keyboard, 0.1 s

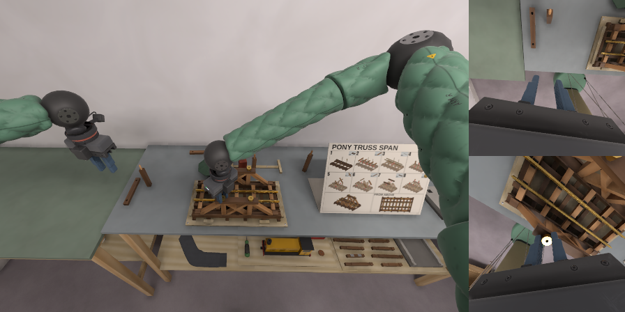R -41 570 383, 0 100 0, 70 0 72, 19. L -408 436 405, 0 100 0, 98 0 -18, 32. Base. Head 1 43. Camera 1597, 0 69 73, 100 0 0

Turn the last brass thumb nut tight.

R> e11 x19
